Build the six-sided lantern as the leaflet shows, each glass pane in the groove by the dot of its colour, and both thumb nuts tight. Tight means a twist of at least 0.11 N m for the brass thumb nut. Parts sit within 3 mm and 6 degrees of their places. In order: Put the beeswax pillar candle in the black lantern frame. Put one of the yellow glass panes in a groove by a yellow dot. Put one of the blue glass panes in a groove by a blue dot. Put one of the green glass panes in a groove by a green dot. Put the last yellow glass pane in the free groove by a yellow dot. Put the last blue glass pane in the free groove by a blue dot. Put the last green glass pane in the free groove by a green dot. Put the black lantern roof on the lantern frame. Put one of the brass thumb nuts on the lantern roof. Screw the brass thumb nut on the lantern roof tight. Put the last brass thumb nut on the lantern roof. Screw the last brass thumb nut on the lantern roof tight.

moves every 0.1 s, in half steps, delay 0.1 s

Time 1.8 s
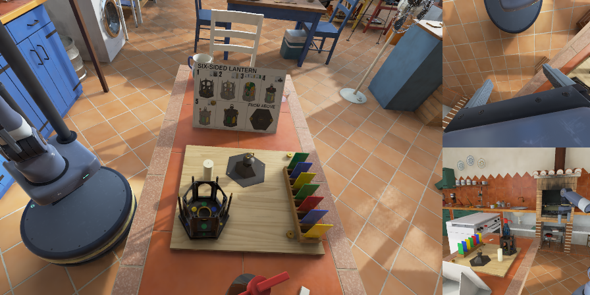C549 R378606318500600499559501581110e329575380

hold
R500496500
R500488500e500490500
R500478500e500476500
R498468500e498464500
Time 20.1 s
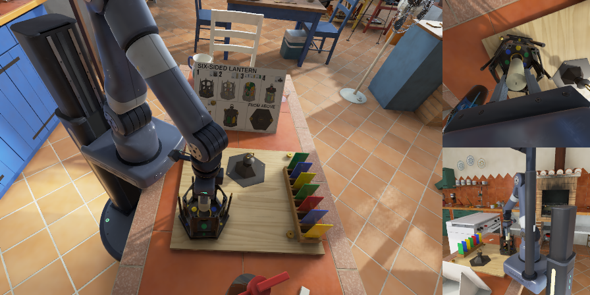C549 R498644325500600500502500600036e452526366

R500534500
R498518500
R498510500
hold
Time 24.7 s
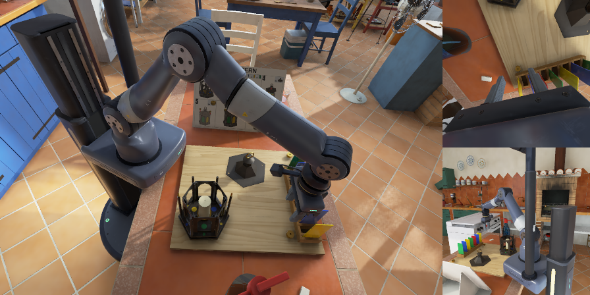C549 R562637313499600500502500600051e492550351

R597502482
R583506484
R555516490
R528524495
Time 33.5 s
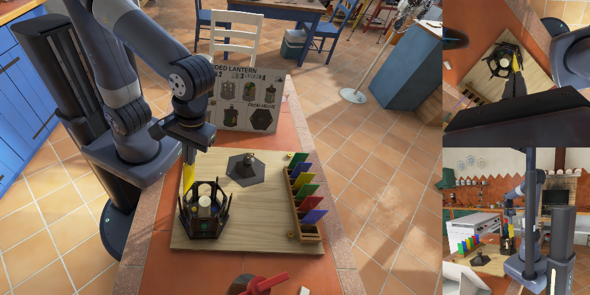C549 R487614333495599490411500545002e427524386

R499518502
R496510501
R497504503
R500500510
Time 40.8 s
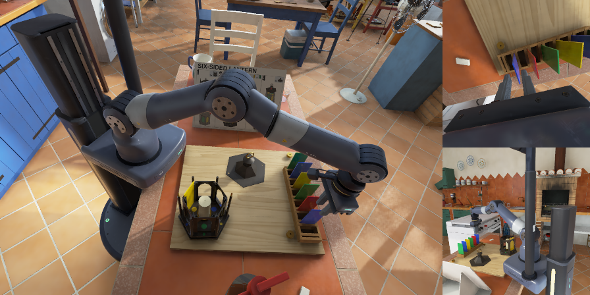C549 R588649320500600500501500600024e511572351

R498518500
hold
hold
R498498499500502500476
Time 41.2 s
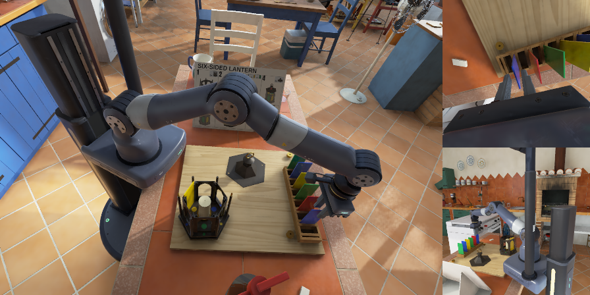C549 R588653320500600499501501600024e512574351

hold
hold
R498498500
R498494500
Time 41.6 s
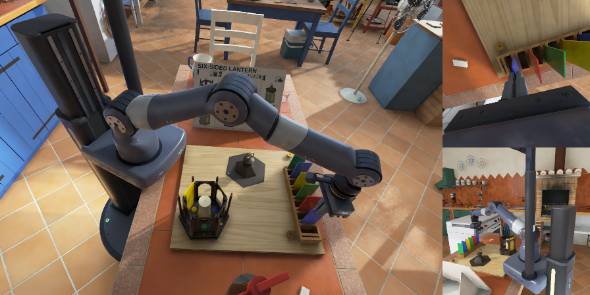C549 R588653320500600499502501600003e512574351

R498476500
R498456500
R498446500
R498448500
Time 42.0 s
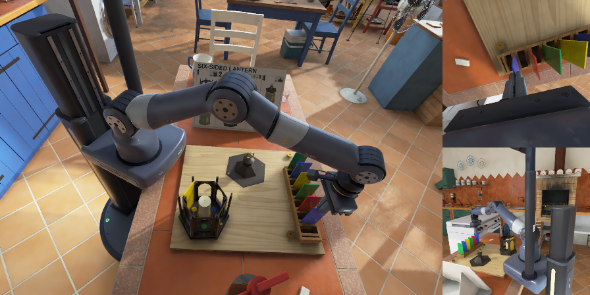C549 R588648320500600499502501600002e511573351

R498466500
hold
hold
R498500499
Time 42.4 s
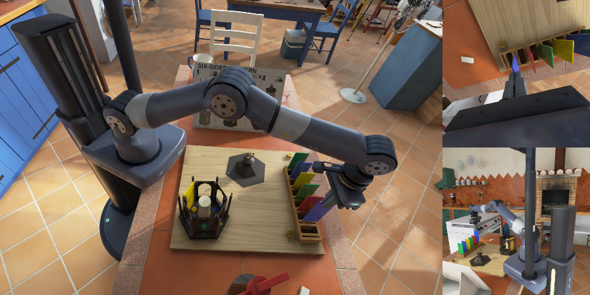C549 R588641320500600499502501600002e510571351

hold
hold
R496476501
R494448499
R485422499502502500500
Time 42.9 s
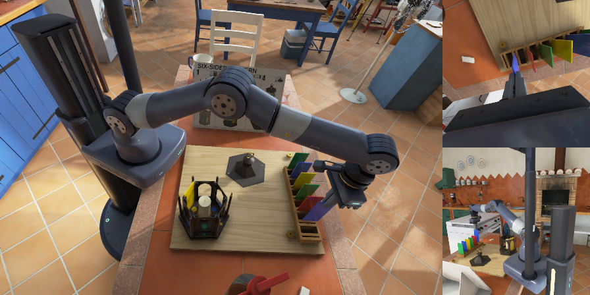C549 R588638320500600499502501600002e510571351

R473410498502506500500
R456406498500512500500
R440416498500516500500
R423430496500520500500
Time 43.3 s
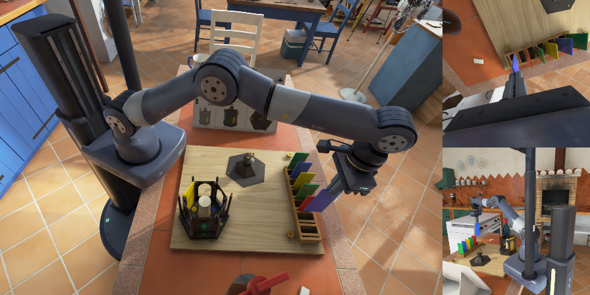C549 R581620320500600500508500600002e504562352

R408446496500524500500
R400462496500528502500
R396474495500530502500
R396484495500528500500
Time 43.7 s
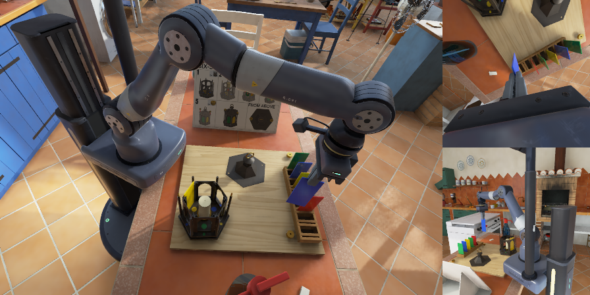C549 R561609319500600500527500596002e488544356

R394488495500528500500
R394490495500530502500
R394490495500530502500
R394490497500528500500
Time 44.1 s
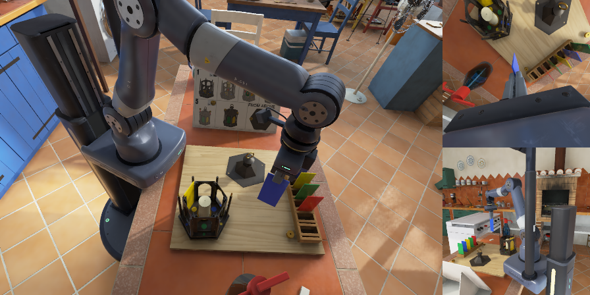C549 R539607319500600500547500588002e470533360

R394490497500528500500
R396490497500528500500
R396490495500528502500
R394490495500530502500
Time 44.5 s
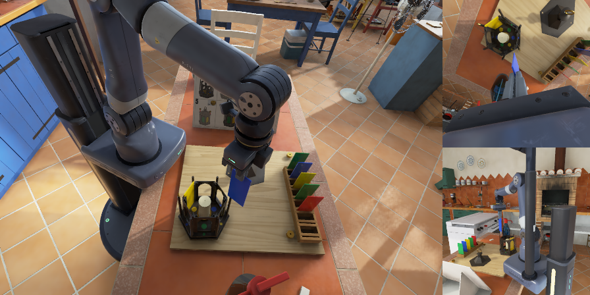C549 R516606319501600500565500576002e453526367

R396490495500530502500
R400492494500528500500
R406496494500524500500
R437510497500516502500
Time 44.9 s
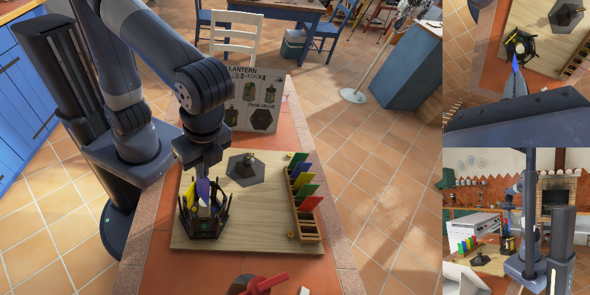C549 R494604318501600500580499560002e439524376

R468522497500510502500
R489520497
R493510498
R498504499
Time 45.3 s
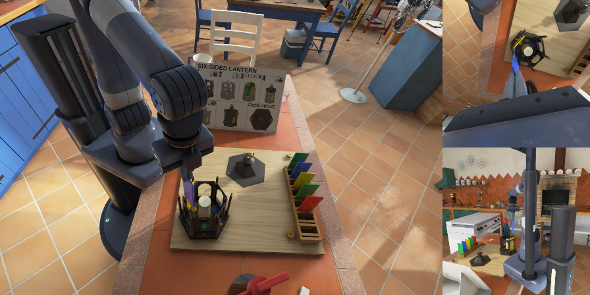C549 R487608318501600500584499555002e435524380

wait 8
R500500500
hold
hold
R502516500505502505500
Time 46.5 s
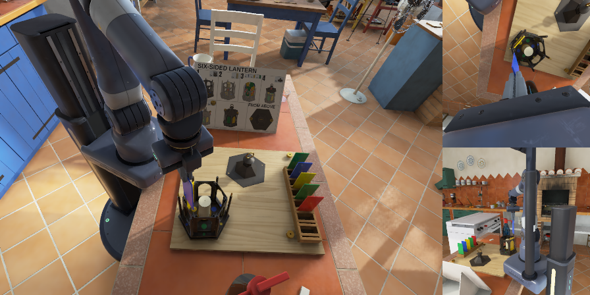C549 R487608318501600500583500555002e436524379

R504530499511502510500
R507532494513500511500
R506528492513500509500
R503524495508500506500
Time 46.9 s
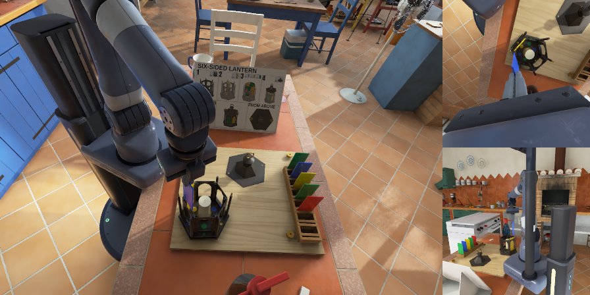C549 R488613317495600507584501554002e441524374

R500518498
R498510499
R497502497
R501500489
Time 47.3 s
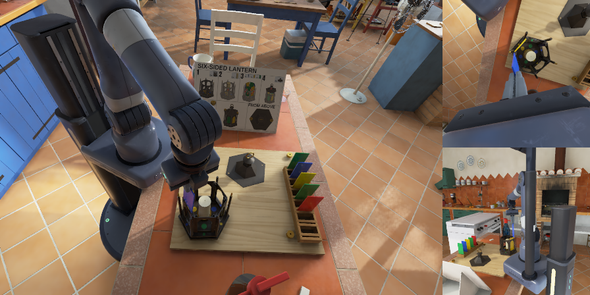C549 R488618316492599510584501555002e444525370

R505500488
R500502498495500495500
R492502510487500491500
R489502515483500488500
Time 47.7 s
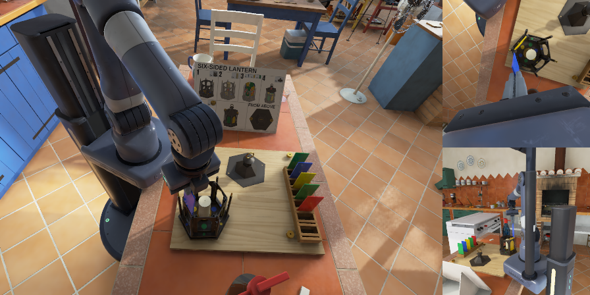C549 R488618315493599510584501555002e444525369

R489504515483500490500
R494506510
R499506504
R500504500
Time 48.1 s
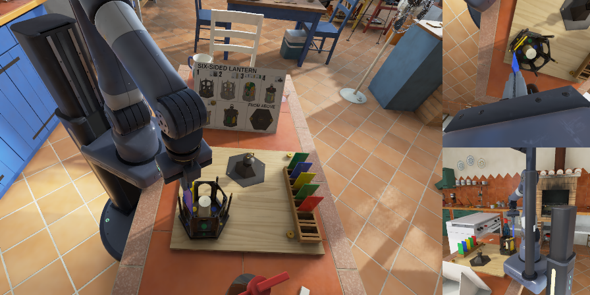C549 R486619318500600499584501555002e438524377

hold
hold
hold
R498514500
R498534500
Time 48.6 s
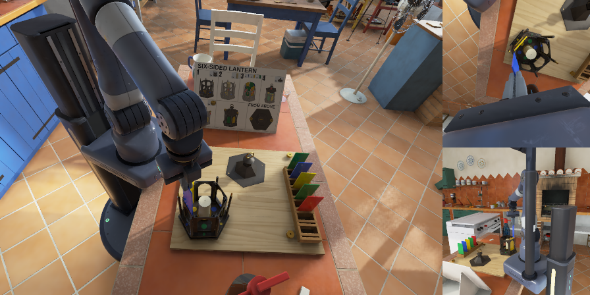C549 R487620318500600499584501555002e438524377

R500556500
R500572500
R498580500
R498578500
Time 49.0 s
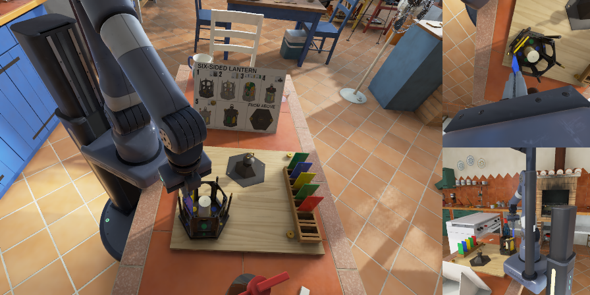C549 R487631318499600499584501555002e442524372

R498562500
R498544500
R498530500500502500500
R498520500
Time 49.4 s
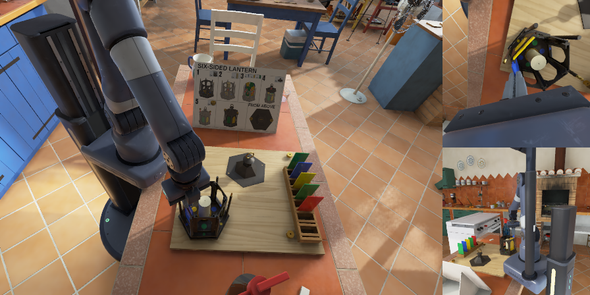C549 R486645318500600499584501555002e449526364

R498510500
hold
R500502500500500500500
hold
hold
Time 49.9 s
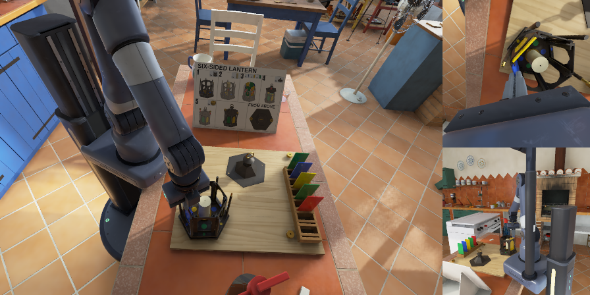C549 R486648318500600499584501554002e450527363

R498502500500500500522
hold
R500500498
hold
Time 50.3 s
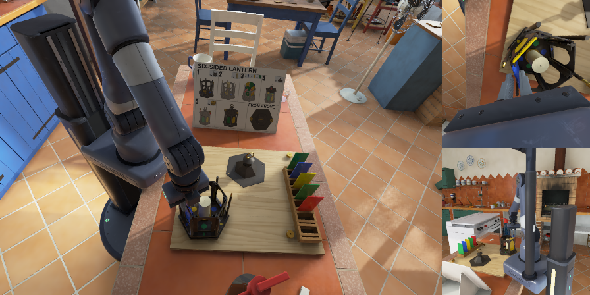C549 R486648318500600499584501554019e450527363

hold
hold
R500488500
R500468500
R511446503500496500500
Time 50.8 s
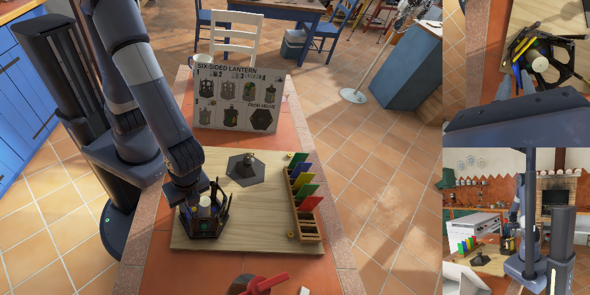C549 R486647318500600499584501554024e450527363

R533430508500490500500
R560440516500484500500
R584472523500476500500
R599500525502472500500
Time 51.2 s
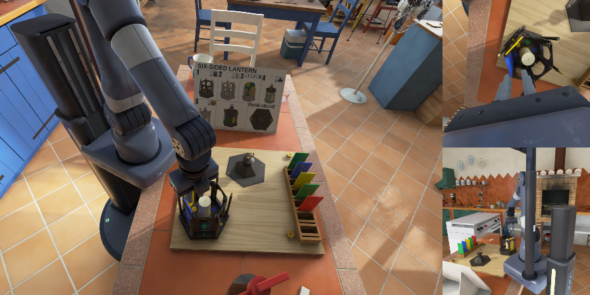C549 R494634320500600498580501560024e446525369

R606512527502470500500
R606516527502470500500
R604516528500472500500
R606516527500470498500
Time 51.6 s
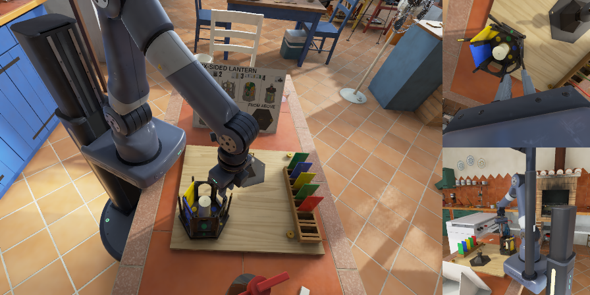C549 R516635325500600499565501576024e459528364

R603516526501470498500
R601514526501472498500
R601514526501472498500
R601516526500470500500
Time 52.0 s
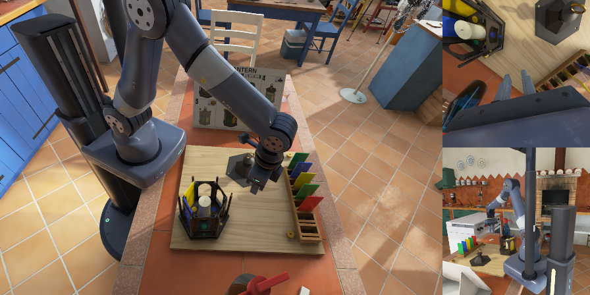C549 R539638331500600499548501588024e474535362

R603516526500470500500
R603514526501472498500
R603514526501472498500
R601514526500470498500
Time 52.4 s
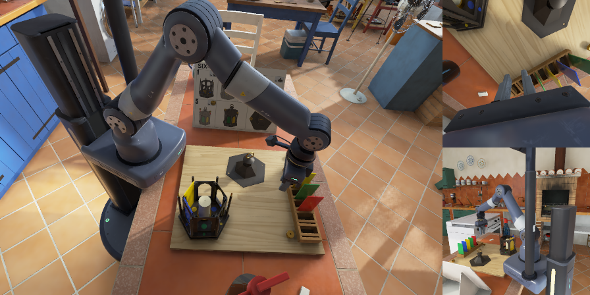C549 R562642336500600500527501596024e491545361

R599514527500470498500
R584512523501476498500
R560508516501484498500
R533502508500490498500
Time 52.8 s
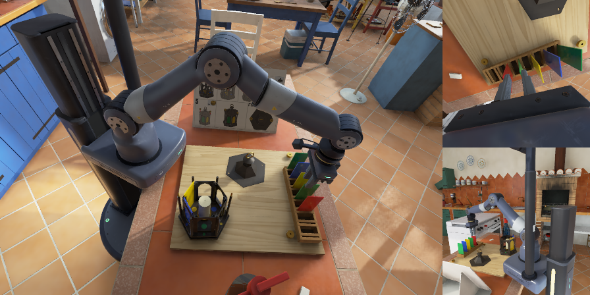C549 R583645342500600500507500600024e506560362

R517500504500494500500
R508500500
hold
R498498500500500498500
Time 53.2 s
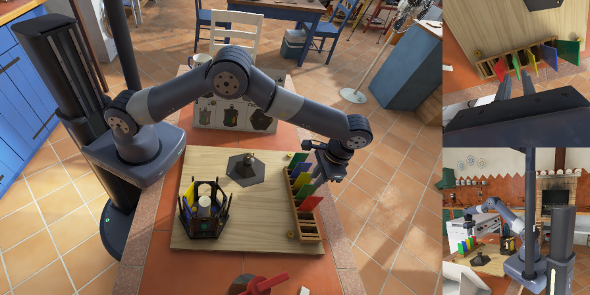C549 R589646343500600500502500600024e509565363

hold
R498498499
hold
hold
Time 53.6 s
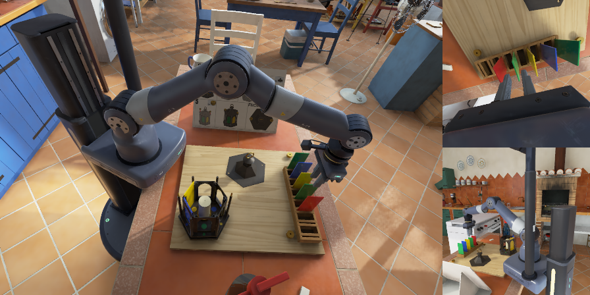C549 R589646343500600500501500600024e509564363

hold
hold
hold
R496496499
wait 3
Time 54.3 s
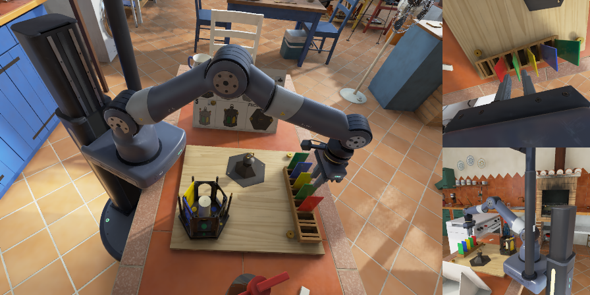C549 R588645343500600500501500600024e509564363

R498512500
R498526500
R498532500
R498528500500498500500
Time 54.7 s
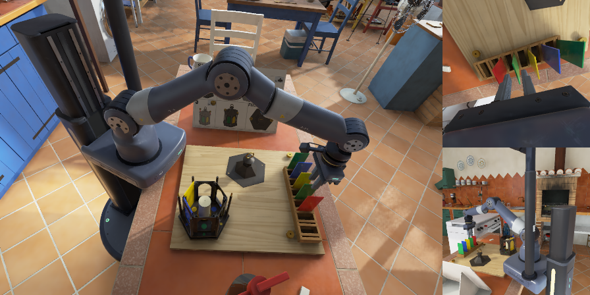C549 R588649343500600500501500600024e510565362

R496516499
hold
R498498499
hold
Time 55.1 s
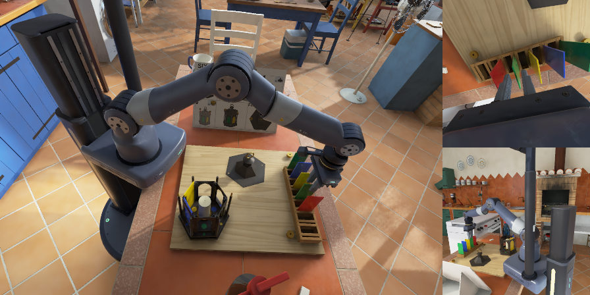C549 R588653343500600500501500600024e511566362

R498498500500500500476
hold
hold
hold
hold
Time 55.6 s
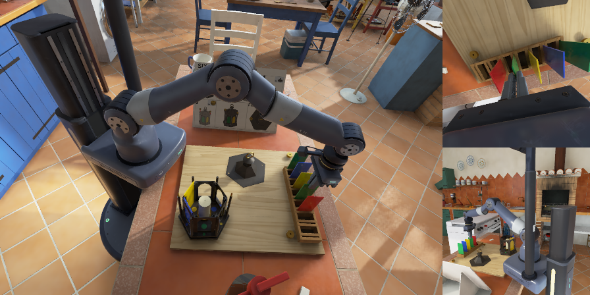C549 R588653343500600500501500600003e511567362

hold
R498496499
R498476499
R498454500
R498444500
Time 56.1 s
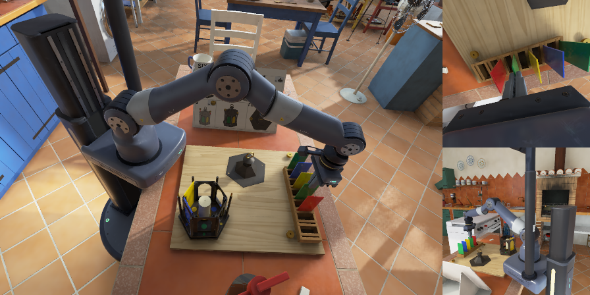C549 R588651343500600500501500600002e510566362

R500448500
R498468499
hold
hold
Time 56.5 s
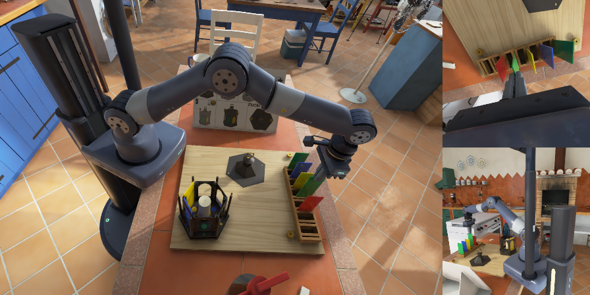C549 R588641343500600500501500600002e508563363

hold
R496476499
R491452496
R475430490
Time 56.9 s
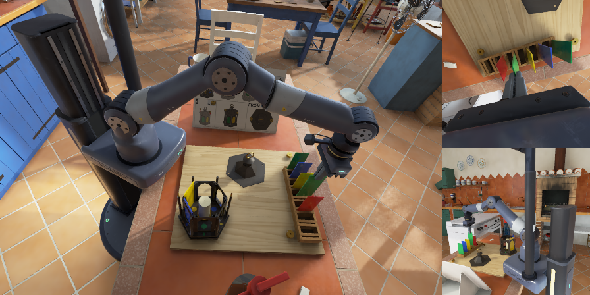C549 R588638343500600500501500600002e508563363

R454424482
R432434476
R416450469500498500500
R407464465
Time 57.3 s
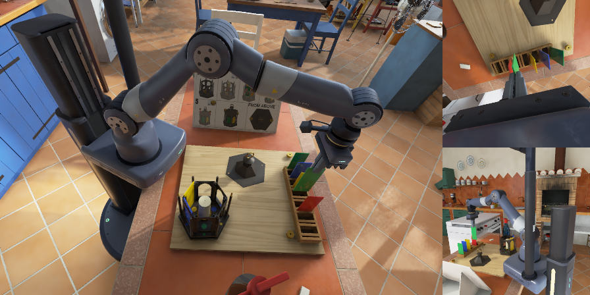C549 R577624339500600500500500600002e499552363

R405470466500498500500
R405474466
R403474464500498500500
R405474466
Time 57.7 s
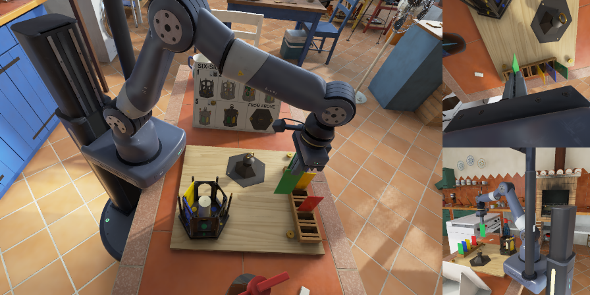C549 R557618332501600500499500600002e482539362

R405474464500498502500
R405474464500498502500
R407474465
R405474466500498500500
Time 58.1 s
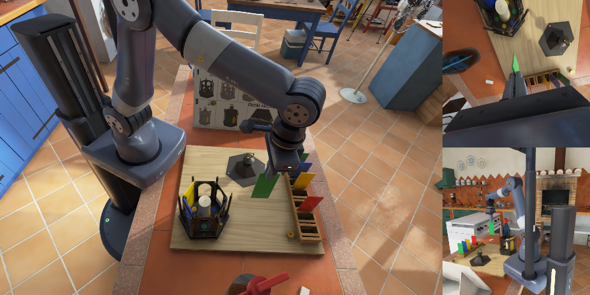C549 R536613324501600500497500600002e467531363

R407476465
R405474466
R405474464500498502500
R409478465
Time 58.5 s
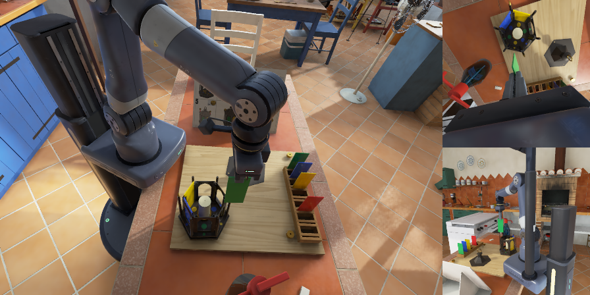C549 R515607317501600500497500600002e453526367

R416484467498498500500
R441500479
R470516489
R488518495
